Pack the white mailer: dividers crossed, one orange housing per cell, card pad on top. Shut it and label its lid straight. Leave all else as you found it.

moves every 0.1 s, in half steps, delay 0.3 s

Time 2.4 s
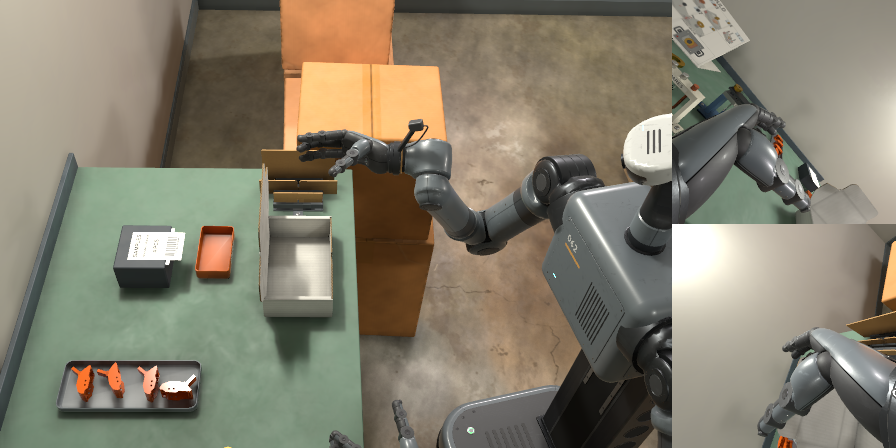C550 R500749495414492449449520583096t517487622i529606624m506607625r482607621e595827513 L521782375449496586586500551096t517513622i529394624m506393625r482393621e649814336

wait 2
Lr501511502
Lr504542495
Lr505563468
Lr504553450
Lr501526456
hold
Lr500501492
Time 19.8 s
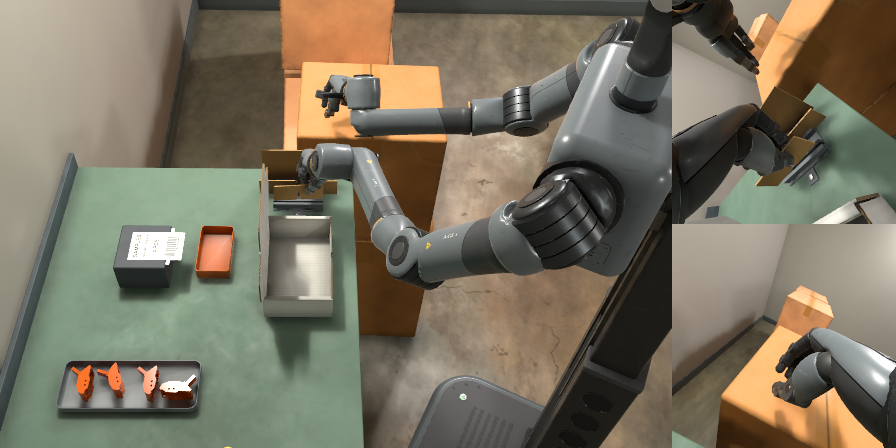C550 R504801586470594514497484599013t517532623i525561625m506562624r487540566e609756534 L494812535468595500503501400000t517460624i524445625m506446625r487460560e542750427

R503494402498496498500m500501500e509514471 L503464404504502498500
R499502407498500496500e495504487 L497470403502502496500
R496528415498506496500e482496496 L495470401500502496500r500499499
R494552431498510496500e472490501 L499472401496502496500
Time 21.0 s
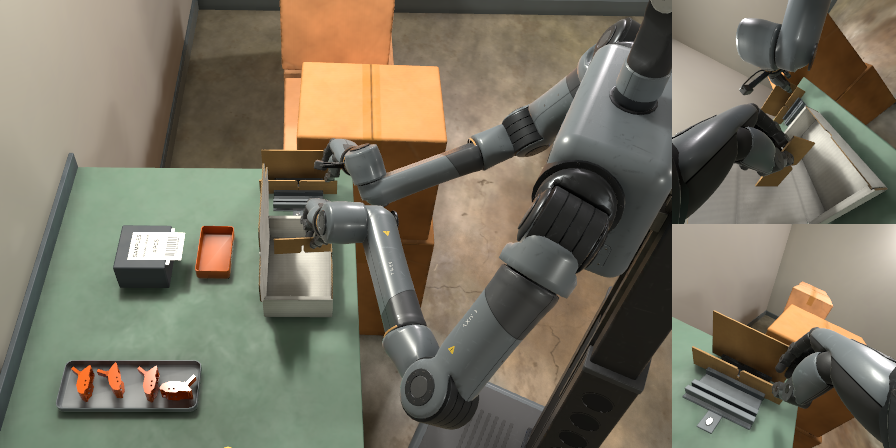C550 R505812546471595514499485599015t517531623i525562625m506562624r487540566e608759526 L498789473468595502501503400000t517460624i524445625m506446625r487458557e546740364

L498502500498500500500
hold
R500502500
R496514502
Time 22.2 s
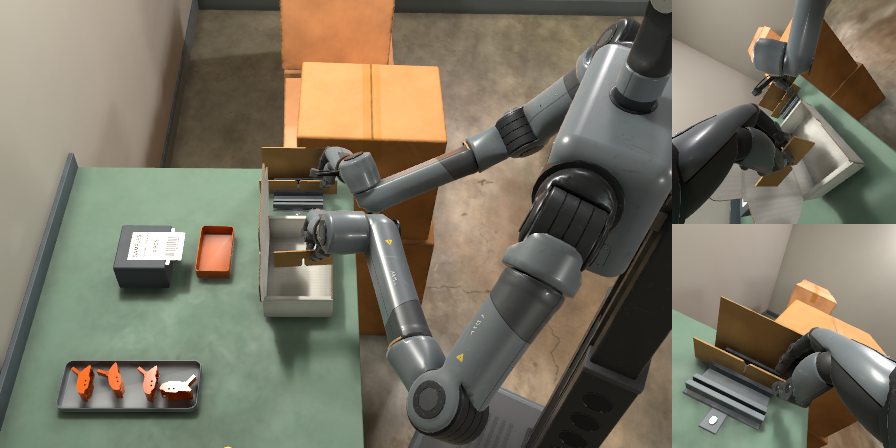C550 R501821548470594514498484599009t517534623i525559625m506559624r487540566e603757524 L498787467469595500501500400000t517460624i524445625m506446625r487458557e546738361

Rt500506500i500496500m500494500
Rt500504499i500498499m500499499
Rt501508497i500496498m500498498r500500498
Rt501513495i500494497m500496497r500500497
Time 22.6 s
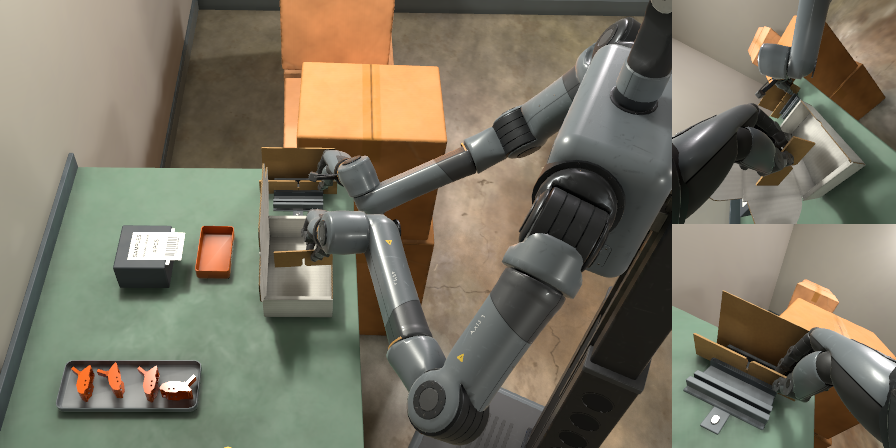C550 R501823548470594514498485599001t517537624i524554625m506555625r487540566e602757524 L499787467469595500501500400000t516460624i524445624m506445625r486457557e546738361

R500496500
R500478498i499493497m500495498r500500497
R502462496r500500497
R505460495500492498500
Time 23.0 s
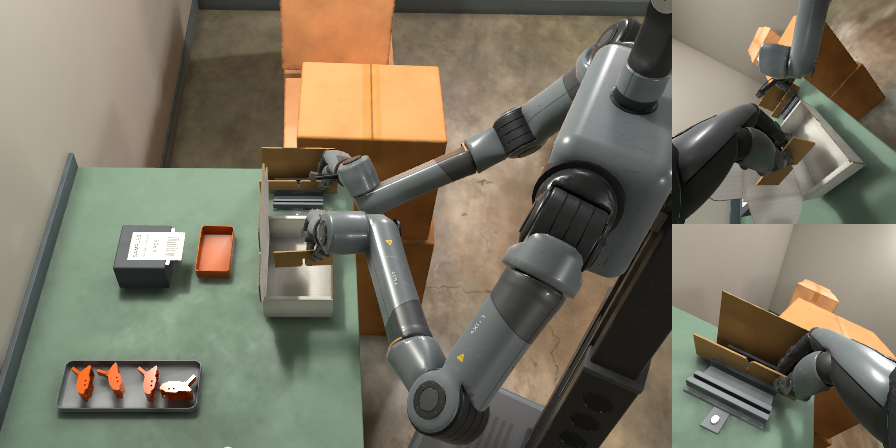C550 R501822548470594514498485599000t517539624i524554625m506554624r487540564e603757524 L499787467469595500501500400000t516460624i524445624m506445625r486457557e546738361

R509466493500484498500r500500497
R515464490498474496500e542504535
R524462487499466494500
R526462485499464494500r500501498
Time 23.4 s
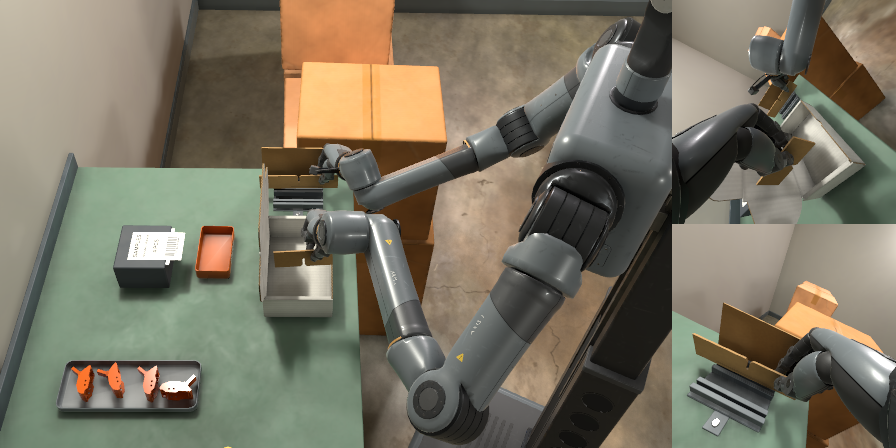C550 R502815547470595513494485599000t517539624i524554624m506554624r487540561e607758526 L499787467469595500501500400000t516460624i524445624m506445625r486457557e546738361

R526462481497464494500
R521464478497462494500
R515468478497462494500t502511496r500501498
R505474476497464494500e518486534
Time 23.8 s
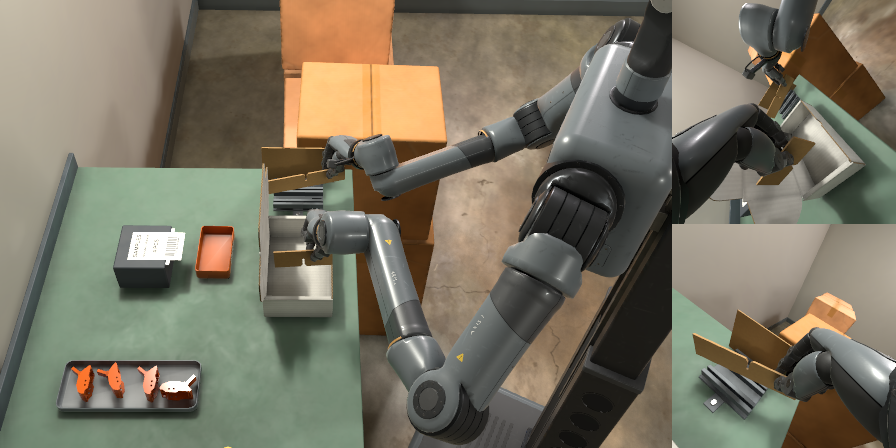C550 R507807544472596505469487594000t517539624i524554624m506554624r487541558e618759535 L499787467469595500501500400000t516460624i524445624m506445625r486457557e546738361

R495478473497464492500e504482531
R486482468495464491500e491484523
R476486461495464493500e482484518
R467494454495464493500e472486515
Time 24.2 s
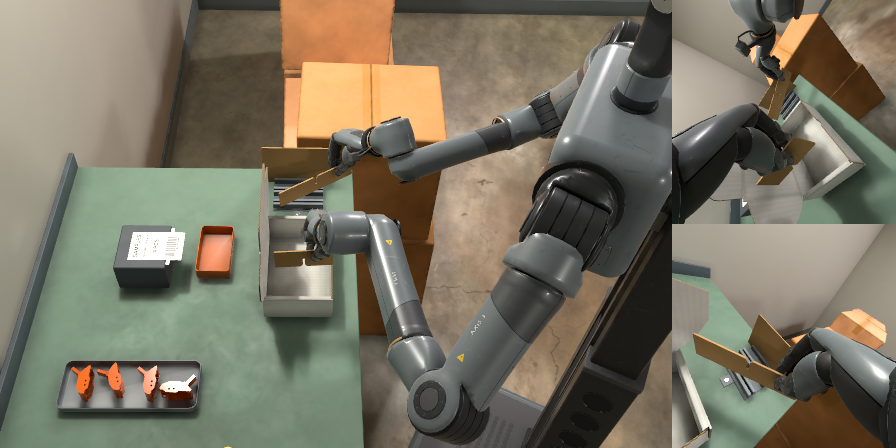C550 R509801538477597495443491582000t517539623i524554624m506554624r486542556e623756541 L499787467469595500501500400000t516460624i524445624m506445625r486457557e546737361

R463500451495464495500
R460504447495464495500
R457508441494462497500
R459512439494462499500
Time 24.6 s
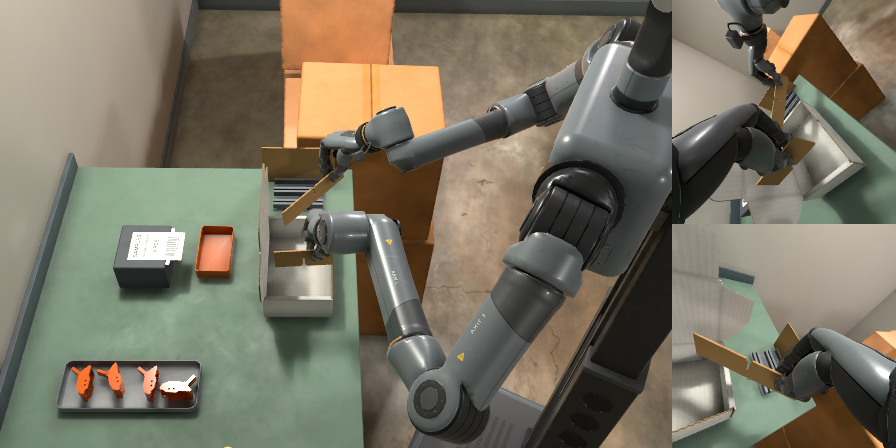C550 R504799529485598487423497563000t517539623i524554624m506554624r486542556e617753544 L499787467469595500501500400000t516460624i524445624m506445625r486457557e546738361

R463514439494464499500
R468514442494464501500
R474514447494464501500
R479514455492464503500e467478504
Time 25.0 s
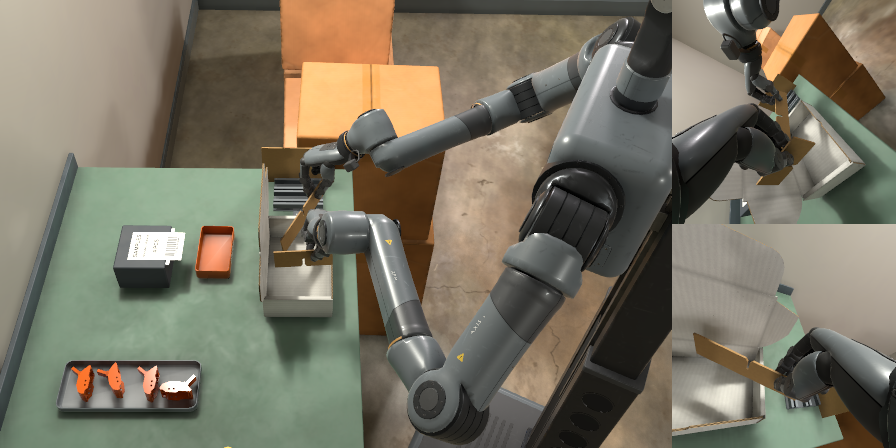C550 R495801516492598479408500539000t517539623i524554624m506554624r486542556e607750543 L499787467469595500501500400000t516460624i524445624m506445625r486457557e546738361

R484512466492464503500
R492510481494470501500 Lm500506497
R497506492496478502500
hold
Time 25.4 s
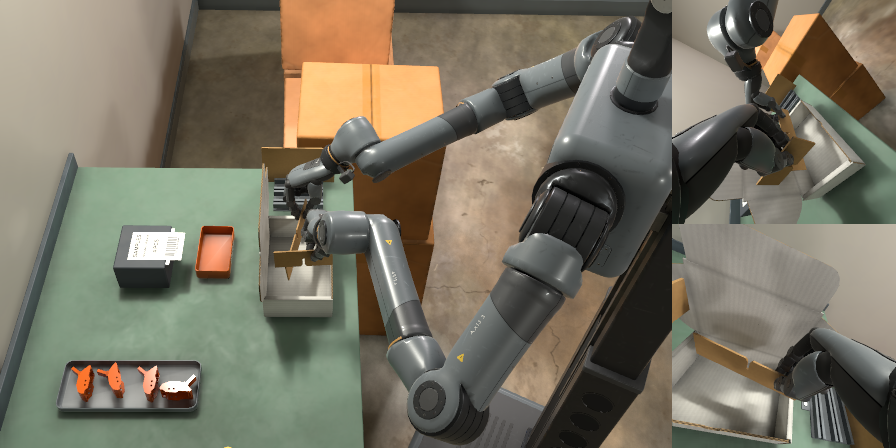C550 R490804504497596473401500512000t517539623i524554624m506554624r486542556e600746543 L498787467469595500501500400000t516460624i524445624m506445625r486457557e546737361

hold
hold
hold
R500506496499498508500
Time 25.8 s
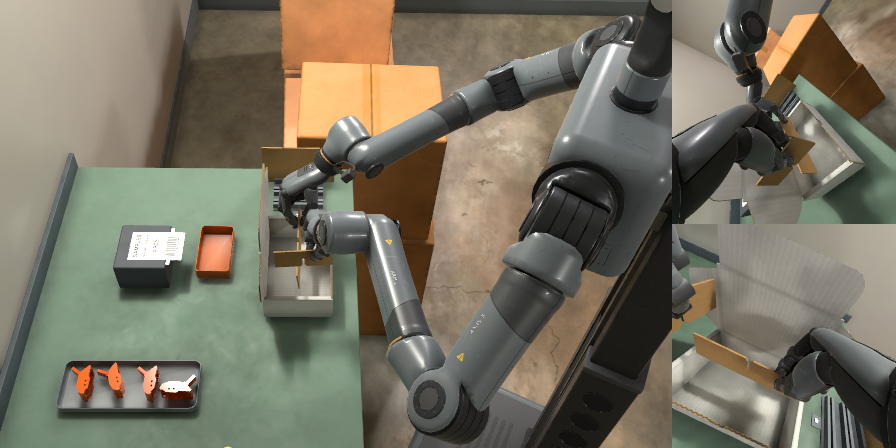C550 R489805502500596471400500499000t517539623i524554624m506554624r486542556e598744545 L499787467469595500501500400000t516460624i524445624m506446625r486457557e546737361

R501510492500498514500 L500502504
R501514492500498514500 L498518516502498502500
R501518494501500510500 L494536532504498504500
R502536498501500506500 L495550546505502505500
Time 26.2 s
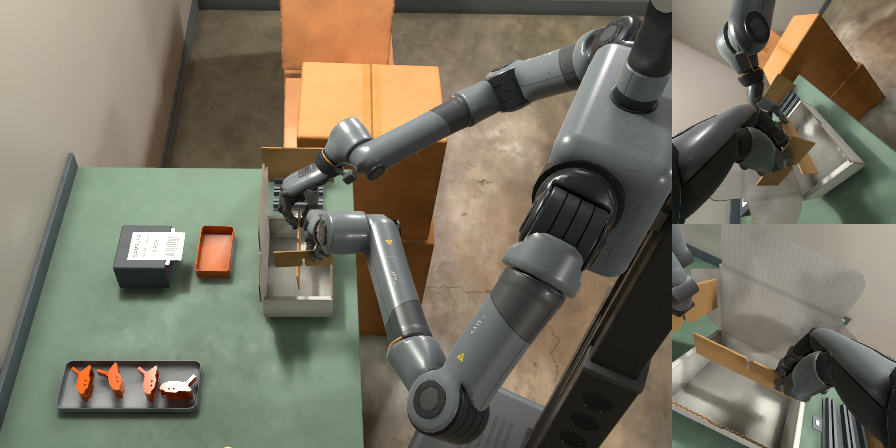C550 R489806502495595471400495498000t517539623i524554624m506554624r486542556e600746544 L498787467469595500501500400000t516460624i524445624m506446625r486457557e546738361

R500552500 L496558554505506505500
R500556500 L494562556504508502500
R500552500 L490560553502508500500
R500538498 L491552543
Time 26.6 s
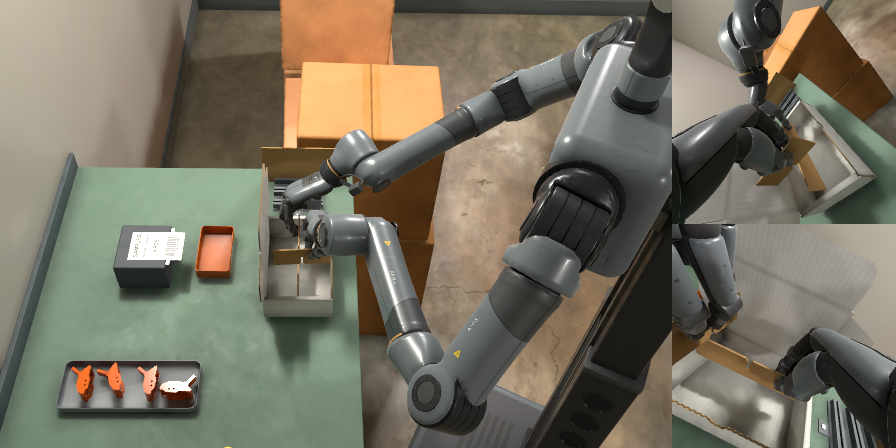C550 R489813501490595471401489498000t517539623i524554624m506554624r486542556e601749540 L497797476467594503500503400000t516460624i524445624m506446625r486457557e547745370

R502526500 L494540532502502498500
R502514500 L498522518
hold
R500500500
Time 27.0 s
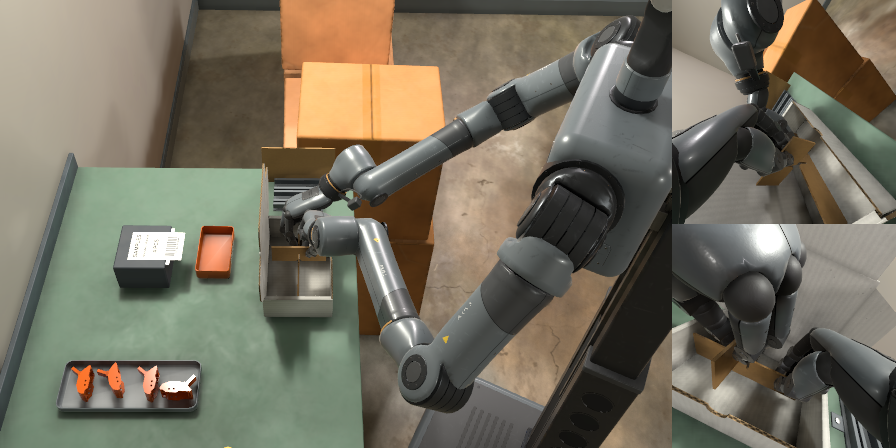C550 R489822501490595471401489498000t517539623i524554624m506554624r486542556e600750536 L495809486467594505496504400000t516460624i524445624m506446625r486457557e545750380

hold
hold
hold
L498508496500502498500
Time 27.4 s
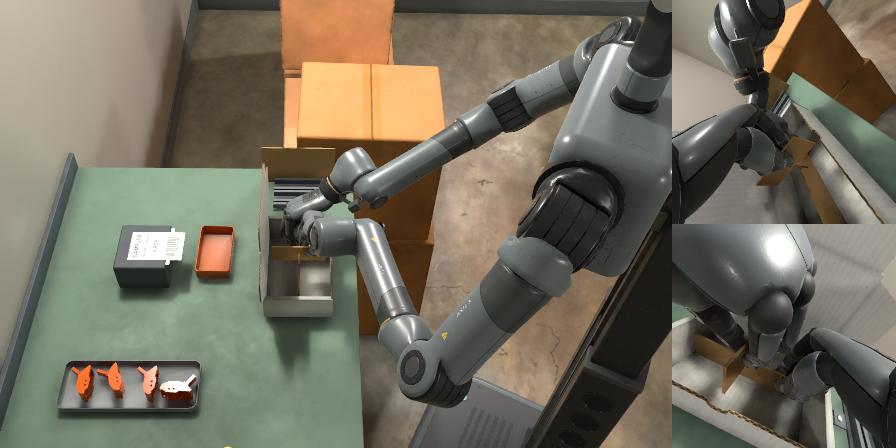C550 R489823501490595471401489498000t517539623i524554624m506554624r486542556e600750536 L495810487467594506496505400000t516460624i524445624m506446625r486457557e545750381

L499518494
L498522496
L500522500
R500500500 L500522500
Rt502509497i500495498m500496498 L500520500
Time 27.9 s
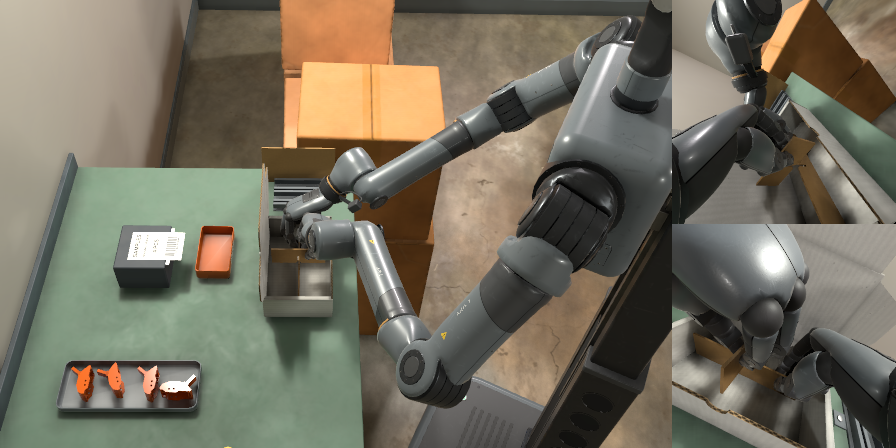C550 R489823501490595471401489498000t517539623i524554624m506554624r486542556e600750536 L495812486468595506495505400000t516460624i524445624m506446625r486457557e545750381

Rt501503499i500498499m500499499 L502512500
Rt500499500i500501500m500501500
Rt500499500i500501500m500502500 L500500500
Rt500498500i500502500m500502500 L500500500
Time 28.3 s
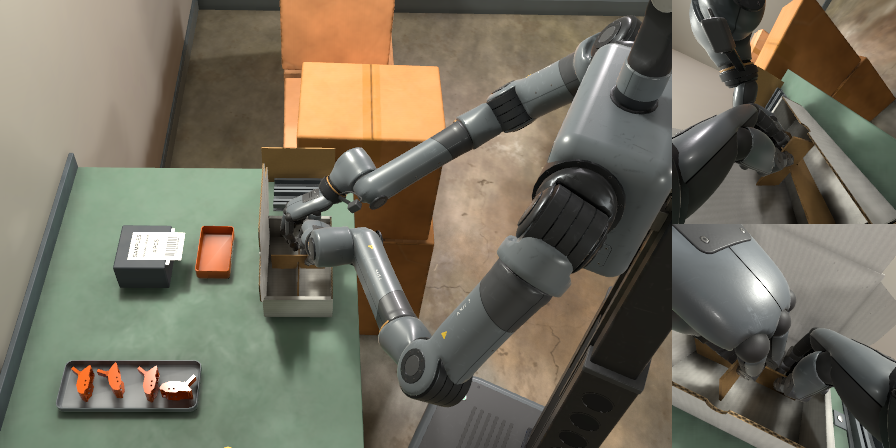C550 R489823501490595471401489498000t517538623i524554624m506553624r486542556e599750536 L495817486468595506495505400000t516460624i524445624m506446625r486457557e545751382

Rt500498500i500502500m500503500
Rt500495500i501506500m500506500r500499502
Rt500495500i501506500m500506500r500499505
Rr500499505
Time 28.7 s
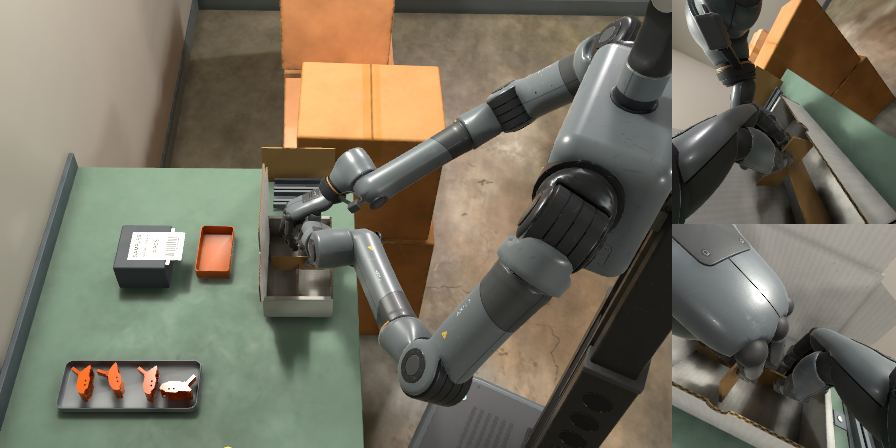C550 R489823501490595471401489498003t517536624i524556624m506556624r486542556e599750536 L495817486468595506495505400000t516460624i524445624m506446625r486457557e545751382

Rr500499506
Ri500501500r500499505 L500502500
Rr500499505 L500508500
Rr500500503 L500516500
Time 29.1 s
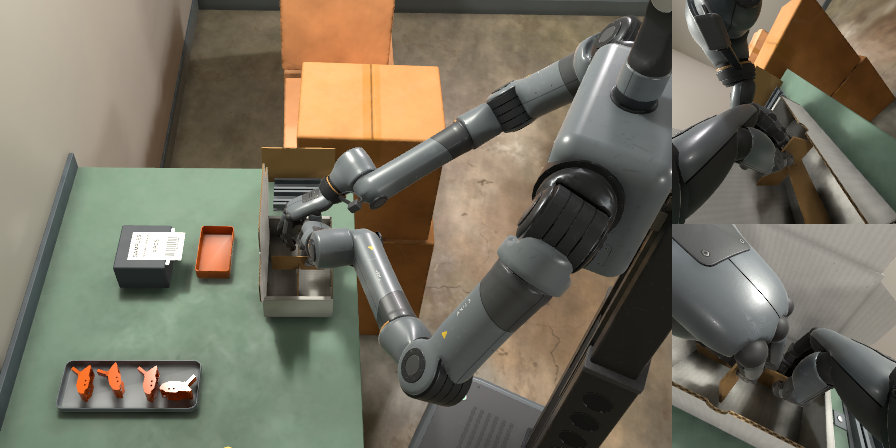C550 R489823501490595471401489498014t517531624i525562624m506562624r487541561e599750536 L495817486468595506495505400000t516460624i524445624m506446625r486457557e545751382

L500520502500502500500
L500520504
L497518506
L497516506t501491497i500505498m500505498
